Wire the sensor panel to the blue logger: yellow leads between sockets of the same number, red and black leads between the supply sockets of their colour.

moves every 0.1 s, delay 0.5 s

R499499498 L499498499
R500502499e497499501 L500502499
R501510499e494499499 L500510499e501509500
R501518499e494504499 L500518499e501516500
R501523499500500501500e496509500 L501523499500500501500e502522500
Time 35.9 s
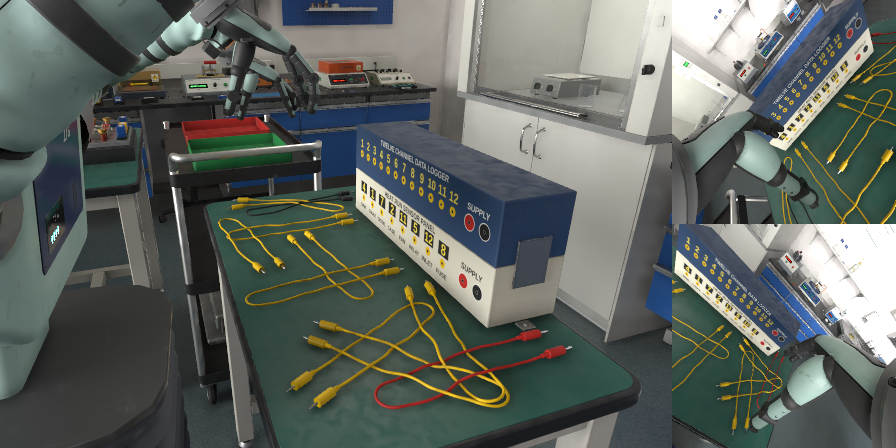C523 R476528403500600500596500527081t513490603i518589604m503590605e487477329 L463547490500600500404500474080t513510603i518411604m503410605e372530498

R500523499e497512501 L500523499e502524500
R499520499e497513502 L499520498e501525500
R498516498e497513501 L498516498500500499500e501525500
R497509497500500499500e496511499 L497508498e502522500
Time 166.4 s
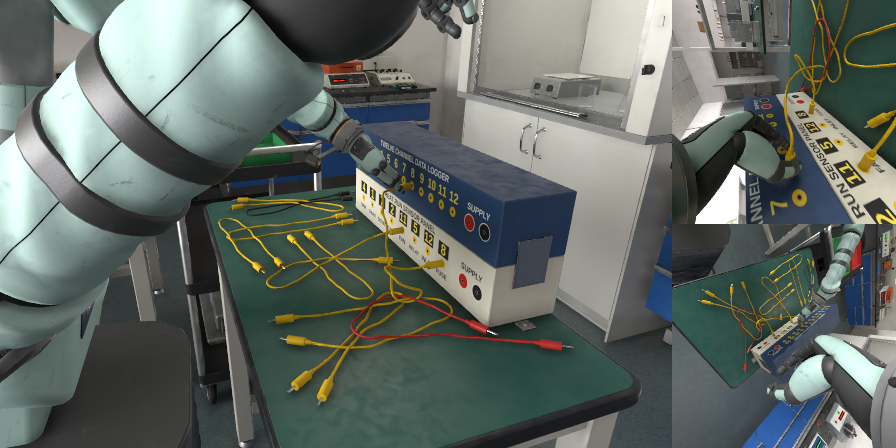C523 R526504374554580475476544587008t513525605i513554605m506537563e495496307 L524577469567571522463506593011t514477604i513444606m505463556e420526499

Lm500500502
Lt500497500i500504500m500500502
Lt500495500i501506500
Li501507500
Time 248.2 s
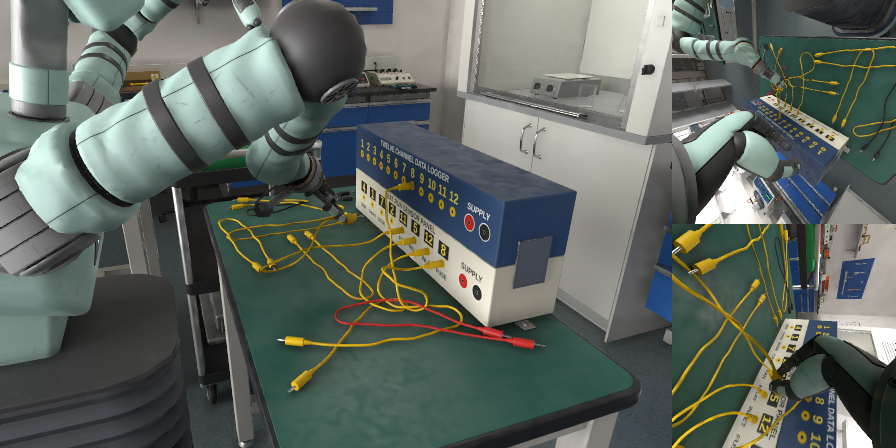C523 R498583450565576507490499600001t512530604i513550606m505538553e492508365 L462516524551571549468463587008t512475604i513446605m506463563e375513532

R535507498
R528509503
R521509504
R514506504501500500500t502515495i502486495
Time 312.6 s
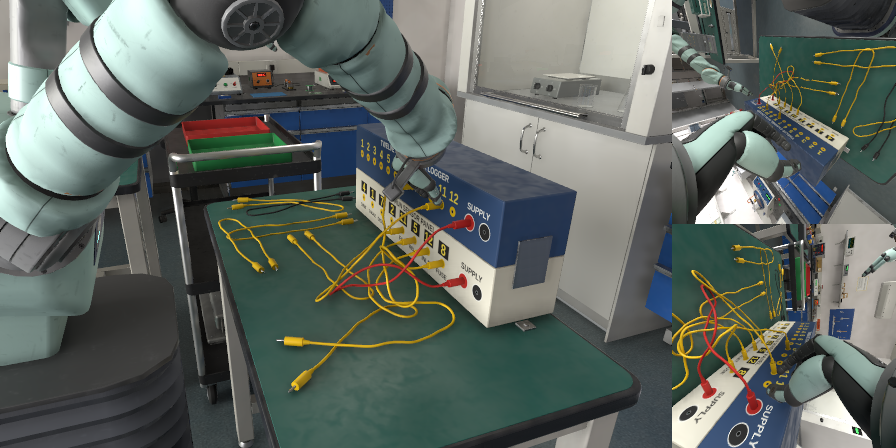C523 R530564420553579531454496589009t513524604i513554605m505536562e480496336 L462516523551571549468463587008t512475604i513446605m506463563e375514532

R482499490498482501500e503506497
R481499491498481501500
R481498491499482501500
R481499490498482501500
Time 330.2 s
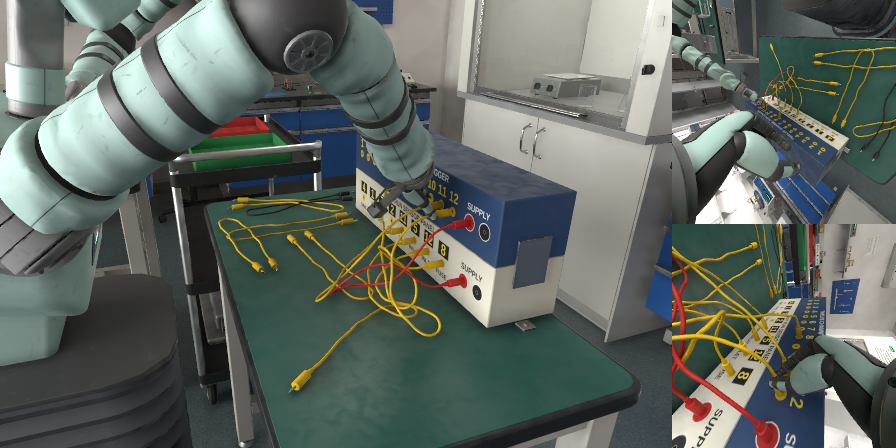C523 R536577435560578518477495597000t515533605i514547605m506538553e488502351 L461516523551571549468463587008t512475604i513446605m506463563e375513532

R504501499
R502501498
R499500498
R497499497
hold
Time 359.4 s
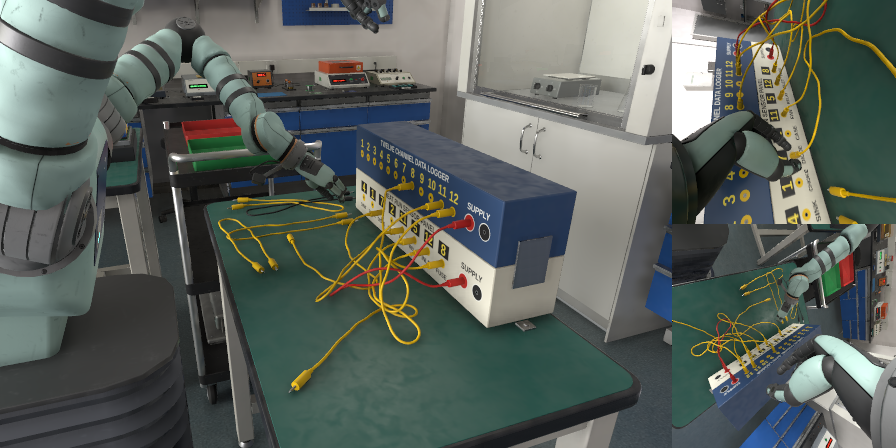C523 R510504422556580480469543585009t513524604i513554605m505537563e458475352 L495592495538578549419503558008t513475604i513446605m505463562e415514527

L483501494501481501500e523493481
L484504495501481501500
L487508495501481501500
L490511496501481501500
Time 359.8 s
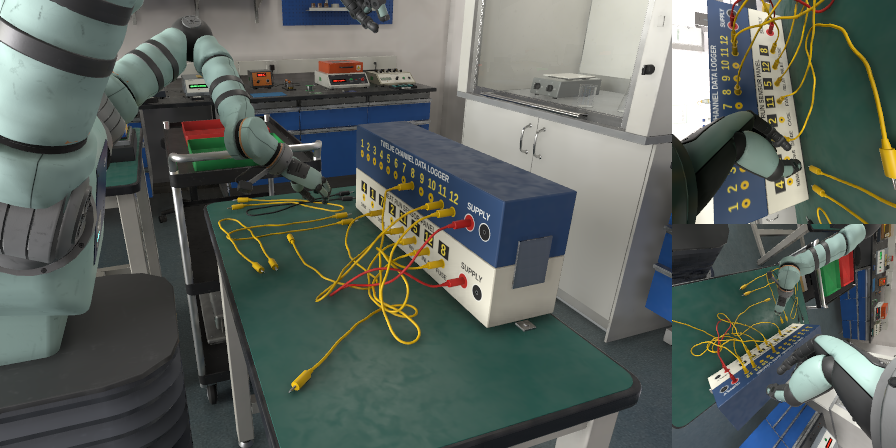C523 R510504422556580480469543585009t513524604i513554605m505537563e458475352 L485592493522578559406501533008t513475604i513446605m505463562e420513524

L492513497501482501500
L493514497501484501500
L494513498500487501500
L496509499500491500500
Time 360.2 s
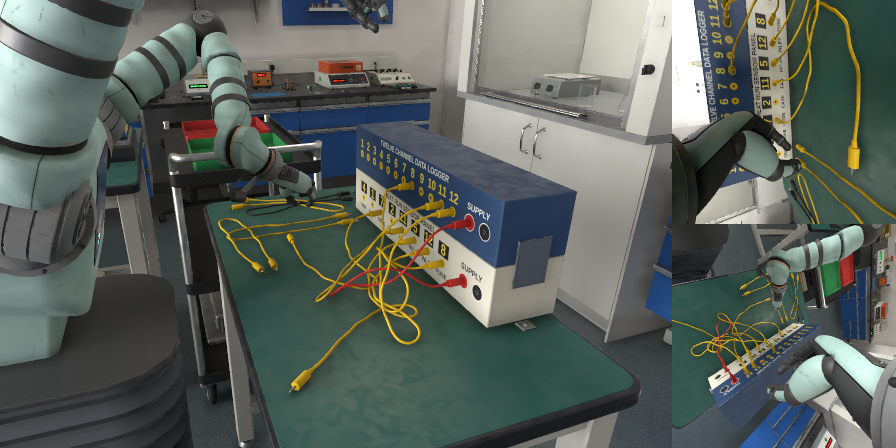C523 R510504422556580480469543585009t513524604i513554605m505537563e458475352 L477594491503577563400500505008t513475604i513446605m505463562e429511516

L498504499500495500500
hold
hold
hold
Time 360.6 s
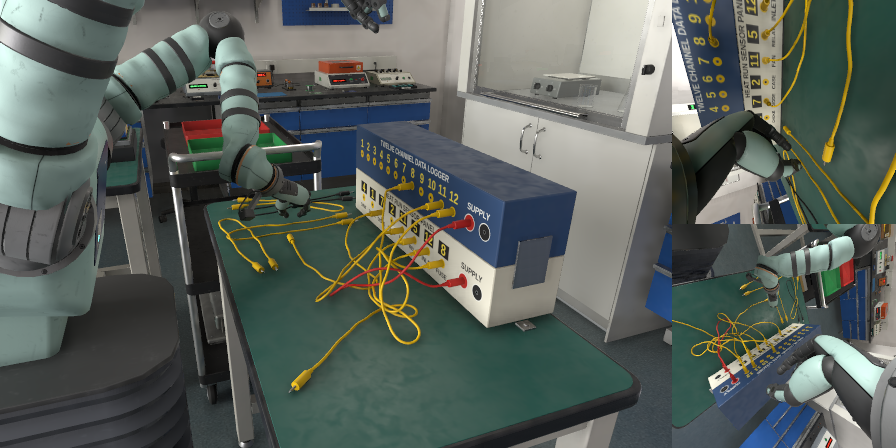C523 R510504422556580480469543585009t513524604i513554605m505537563e458475352 L473600489485576563402499478008t513475604i513446605m505463562e440512506

L499503500
L499508500
L499514499
L499518499
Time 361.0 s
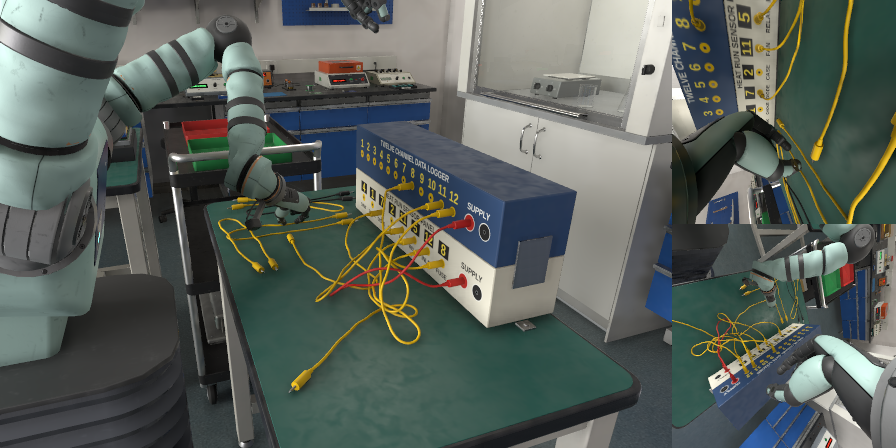C523 R510504422556580480469543585009t513524604i513554605m505537563e458475352 L472603489479576561405498469008t513475604i513446605m505463562e443513503

L499517499
L499513499
L499509500
L499505500
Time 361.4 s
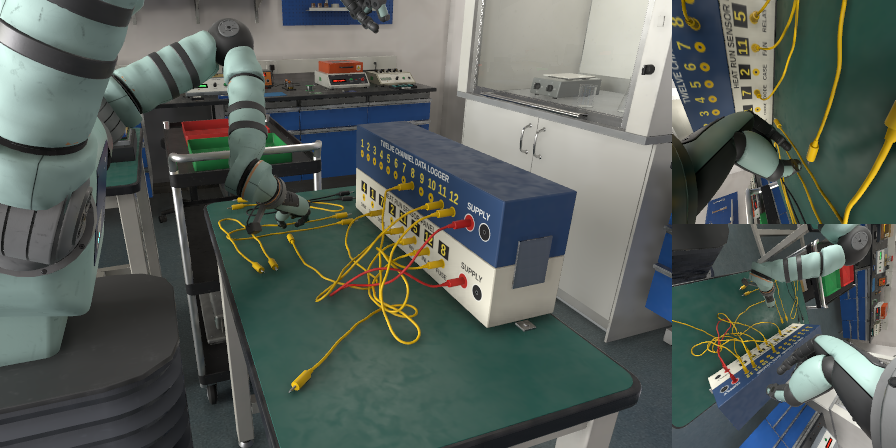C523 R510504421556580480469543585009t513524604i513554605m505537563e458475352 L472606489479576561405498469008t513475604i513446605m505463562e444515502

hold
hold
hold
Lt500497500i500502500
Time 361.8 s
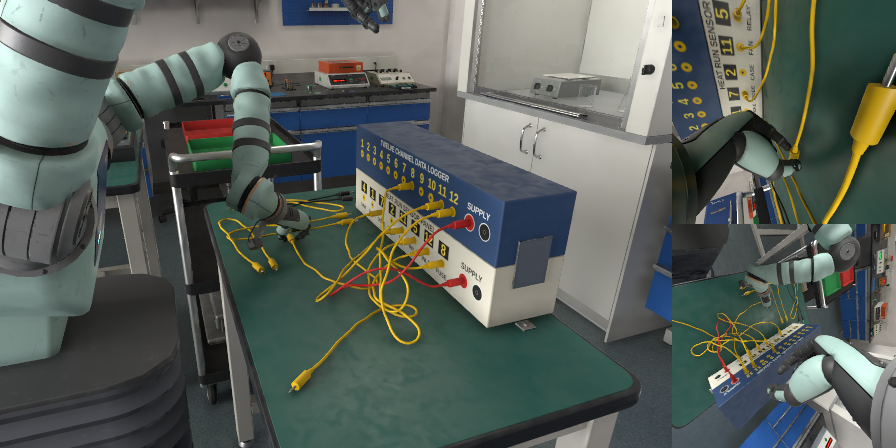C523 R510504422556580480469543585009t513524604i513554605m505537563e458475352 L472613489479576561405498469008t513475604i513446605m505463562e448521501

Lt500495500i501505500
hold
Lt500495500i501506500
Lt500501500i501507500
Lt500495498i501507498
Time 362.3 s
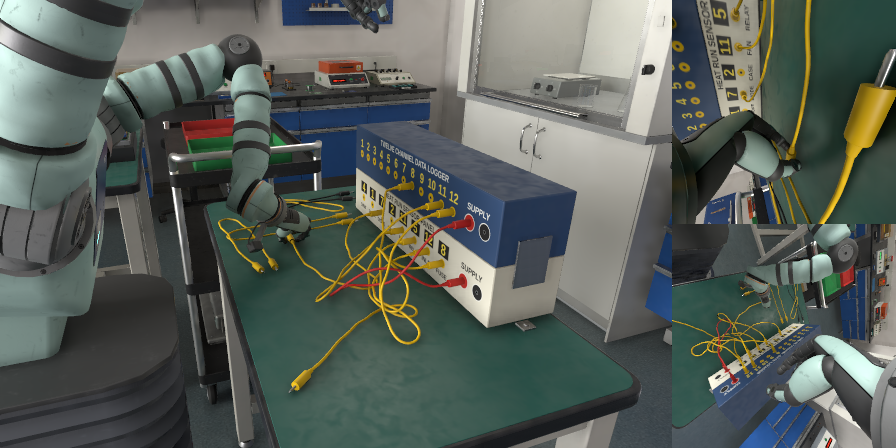C523 R510504421556580480469543585009t513524604i513554605m505537563e458475352 L472614489479576561405499469008t513475604i513446605m505463562e448522501

Lt501489496i502513495m501500498
Lt502483493i503517492m501500497
Lt502485495
Lt502485495i503517493m500500497
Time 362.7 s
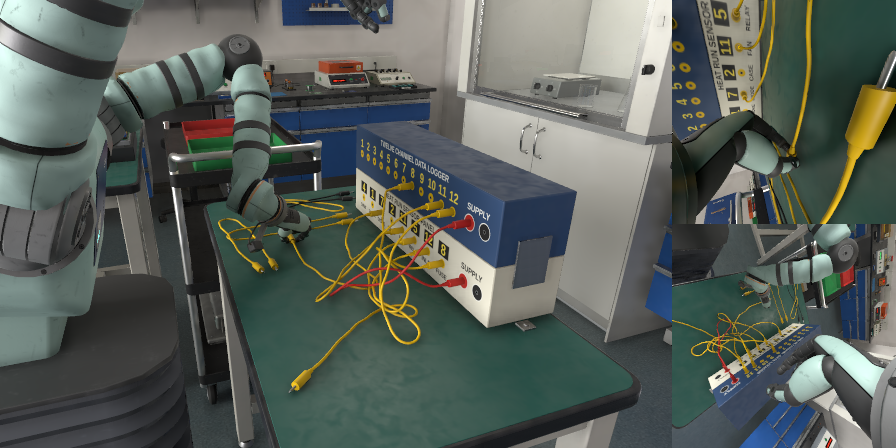C523 R510504421556580480469543585009t513524604i513554605m505537563e458475352 L472614489479576561405499470003t513471605i513448606m505463562e448522501

hold
Lm500500497
hold
L498500500
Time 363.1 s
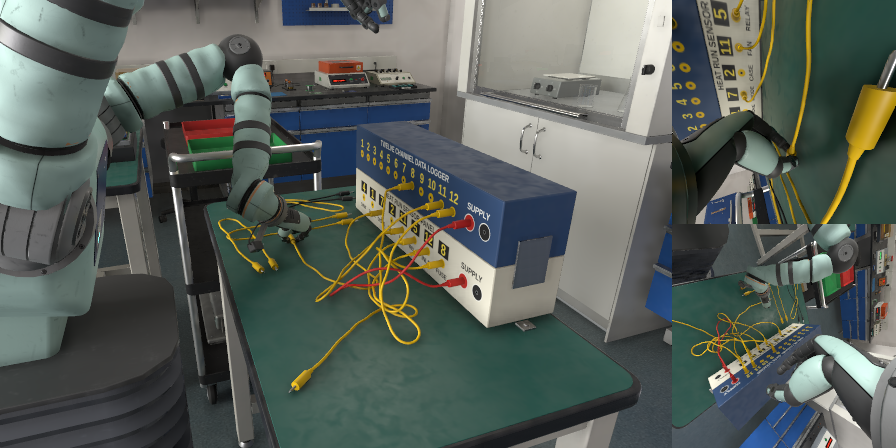C523 R510504421556580480469543585009t513524604i513554605m505537563e458475352 L472614489479576561405499470000t513469604i513449606m506463560e448522501

L498497500m500500498
L498492500
L499483500t502487496i503515495m500500498
L499477499500501500500t501492497i502510497m500500498
L500474498500504500500t501493498i501508498m500499498
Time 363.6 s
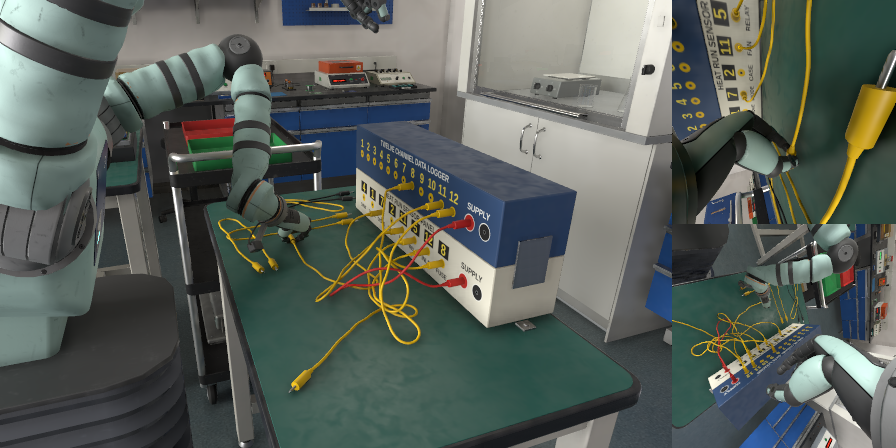C523 R510504421556580480469543585009t513524604i513554605m505537563e458475352 L472614489479576561405499470000t513469604i513449605m506463556e448522501

L502474498500507499500
L505476497500512499500
L506477496500515499500
L507478496500517499500
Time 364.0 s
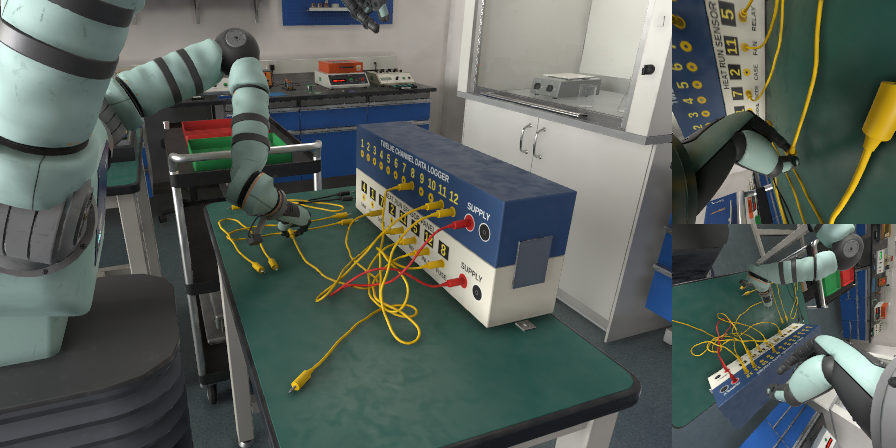C523 R510504422556580480469543585009t513524604i513554605m505537563e458475352 L472609489479576561405498470001t513470604i514450605m506463554e446519502

L508479496500518499500
L509481495500518499500
L510483494500519499500
L512485494500519499500
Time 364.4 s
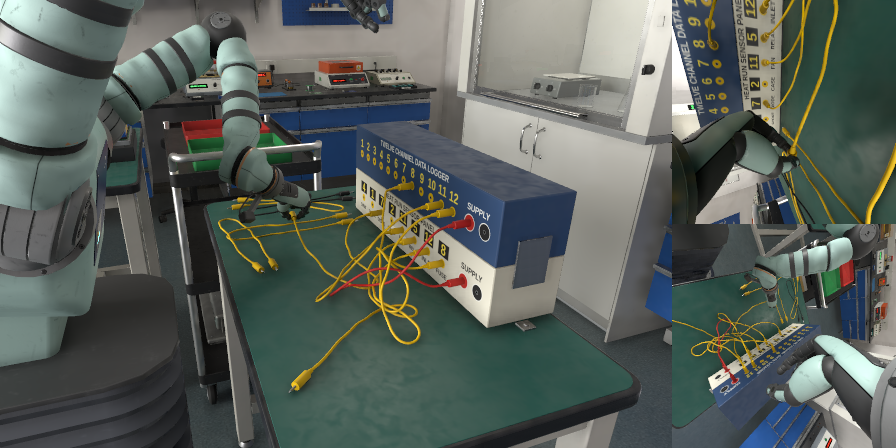C523 R510504421556580480469543585009t513524604i513554605m505537563e458475352 L474599488489577563401499484002t513470604i513450606m506462553e440511505

L514486494500518499500t501491497i502510497
L515487493500518499500t501489496i502511496
L516488492500519499500t501491497i501509497
L516488492499519499500t501489497i501511496
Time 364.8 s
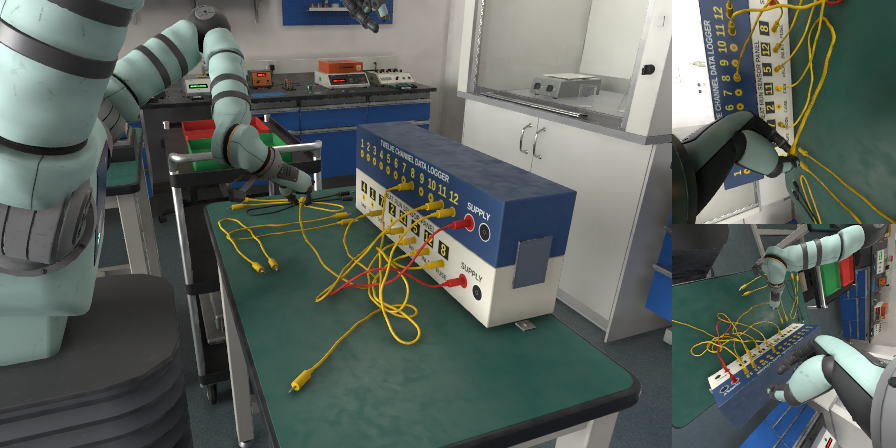C523 R510504422556580480469543585009t513524604i513554605m505537563e458475352 L479590486507577564401500511002t513470604i513450606m506462553e431509513

L515487493499519499500t501488496i502513496
L516487493500519499500t502486495i503514495e490499505
L516488493500518499500t502484494i503516494e493498503
L516487493499518499500i503516493e494499502
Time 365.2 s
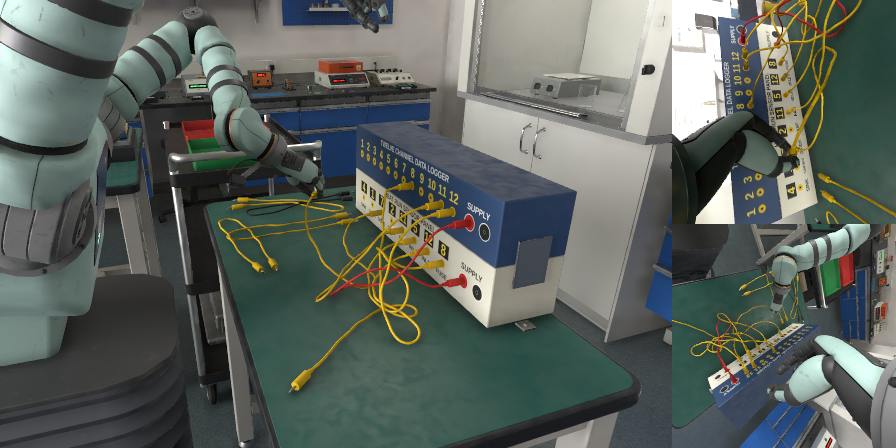C523 R510504422556580480469543585009t513524604i513554605m505537563e458475352 L486585483526576559408501539002t513470604i513450606m506462553e423509520

L516487493499519499500e496497500
L516488493499519499500
L516488493499518500500
L516489493499518500500
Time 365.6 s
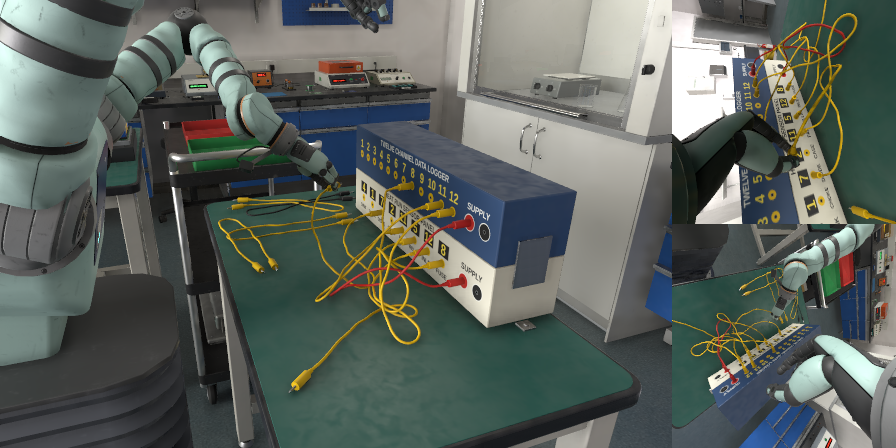C523 R510504422556580480469543585009t513524604i513554605m505537563e458475352 L494580480542576549423502563001t513470604i514450606m506462553e418510523

L516491494499517499500
L517496497499513499500
L517500499499509500500t504486495i500514495
L515505501t504491497i499509497
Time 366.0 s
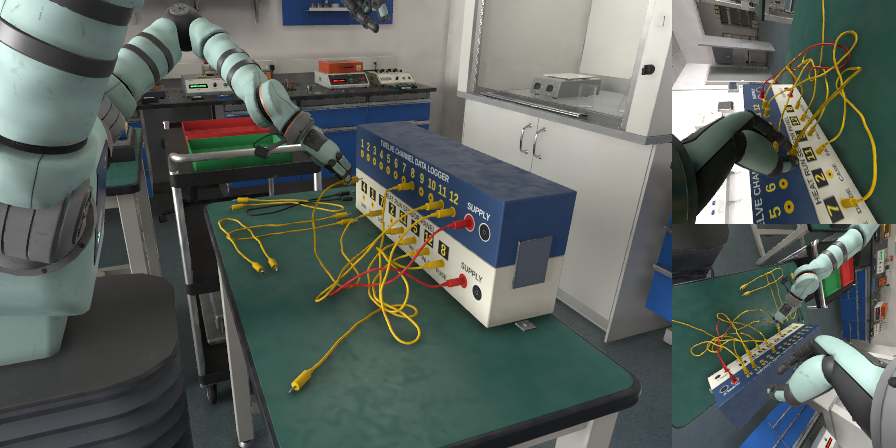C523 R510504422556580480469543585009t513524604i513554605m505537563e458475352 L502575476555576534443504582001t513470604i516450605m506462553e416508523

L513509503500501500500t503493498i498507498
L509508504
L505504502
L501501500500500499500
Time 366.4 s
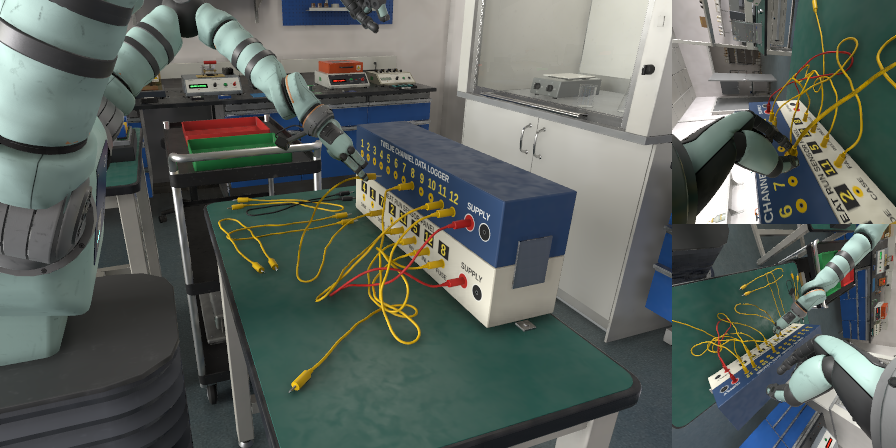C523 R510504422556580480469543585009t513524604i513554605m505537563e458475352 L510573474561576520463505593001t512470604i516450605m506462553e420501516

hold
hold
hold
L502499501500503501500
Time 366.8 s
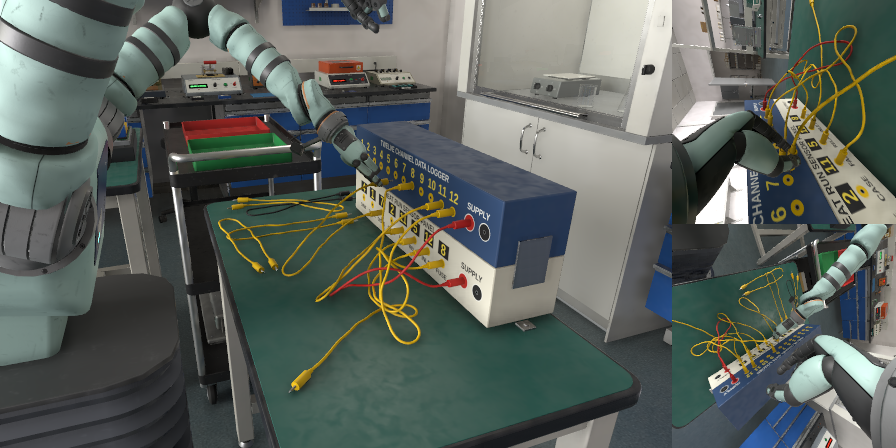C523 R510504422556580480469543585009t513524604i513554605m505537563e458475352 L516576476562577518466505594002t515470604i513449606m506462553e425501512

L505498502500506501500
L507497503500507500500
L507497504499507501500
L506498504500505501500t499493498m500501501
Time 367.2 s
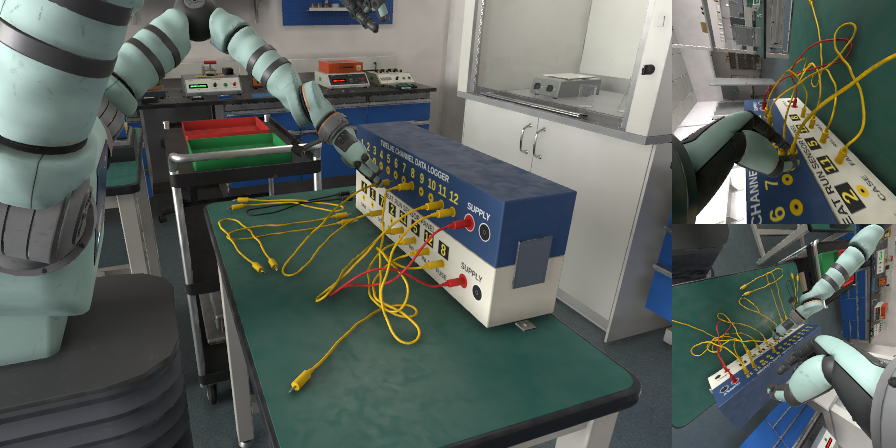C523 R510504422556580480469543585009t513524604i513554605m505537563e458475352 L516577476562576518466505594002t515470604i513449606m506462553e426503513

L506498502e508504496
L504498501e505506501
L502498501500500500500e505506501
Lt500492497i502509497
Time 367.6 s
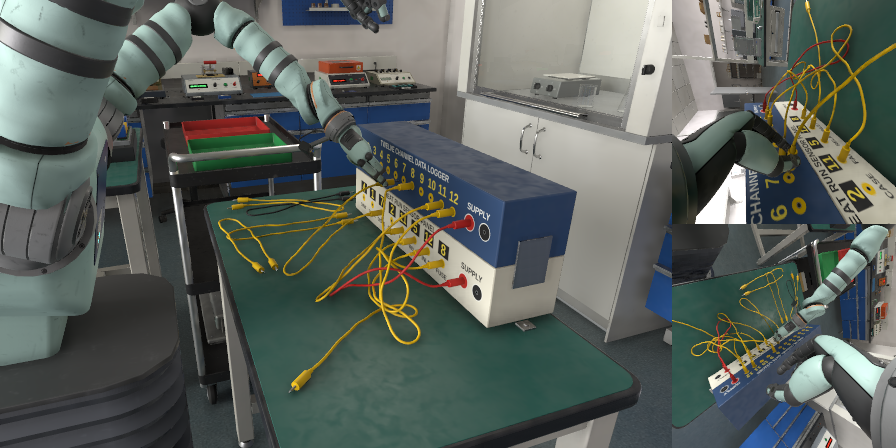C523 R510504421556580480469543585009t513524604i513554605m505537563e458475352 L519576477563577512474506596002t515470604i513449606m506462553e429500508

L501499500t500490497i502511496
Lt500489496i502512495m500499499
Lt499487495i502513495
Lt499485495i502514495
